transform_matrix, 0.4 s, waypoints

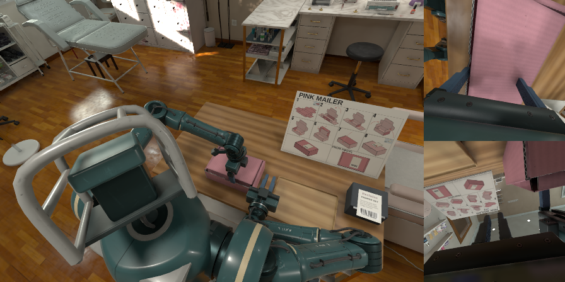R 415 -176 135, 100 0 -6, 0 100 -1, 16. L 435 -32 88, 14 0 -99, 99 -1 14, 102. Base. Camera -62 -248 897, 56 37 -74, 45 -89 -10
right matrix: -0.059 -0.005 0.998 0.415 -0.009 1.000 0.004 -0.176 -0.998 -0.008 -0.059 0.135; gripper: 0.016
left matrix: 0.015 0.991 0.136 0.435 1.000 -0.015 -0.003 -0.032 -0.001 0.136 -0.991 0.088; gripper: 0.102
base: 0.000 0.000 0.000

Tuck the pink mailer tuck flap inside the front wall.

left matrix: 0.015 0.999 0.035 0.435 1.000 -0.015 0.000 -0.032 0.000 0.035 -0.999 0.098
